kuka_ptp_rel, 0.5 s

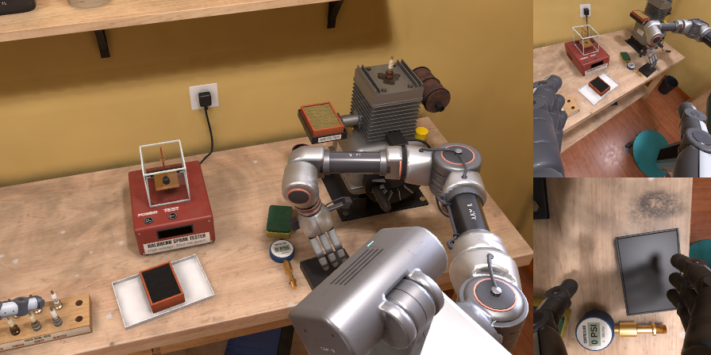R joints 86 45 -92 94 -100 102 66, 522 -301 952, -9 -29 -95, -96 29 0, 106, tips 0 -62 145, 23 62 147, 0 62 147, -23 61 147. L joints 61 69 -11 92 -55 95 -112, 454 377 1363, 34 -81 -48, -87 -46 16, 126, tips 0 76 145, 23 -74 147, 0 -74 147, -23 -74 147. Torso joints 713. Base. Camera -160 318 2012, 62 -41 -68, -56 -83 -1

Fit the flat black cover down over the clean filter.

R: PTP_REL {A1 -3.39, A2 0.75, A3 -1.31, A4 7.40, A5 -2.89, A6 -2.45, A7 3.78}
R: GRIP(102.7)
R: SET_thumb({thumb_x 0.0, thumb_y 0.1, thumb_z 0.2})
R: SET_index({index_x 0.0, index_y -0.6, index_z -0.6})
R: SET_middle({middle_x 0.0, middle_y -0.9, middle_z -0.6})
R: SET_ring({ring_x 0.0, ring_y -0.1, ring_z -0.6})
L: PTP_REL {A1 0.08, A2 -0.06, A3 -0.08, A4 -0.04, A5 -0.06, A6 0.01, A7 0.01}
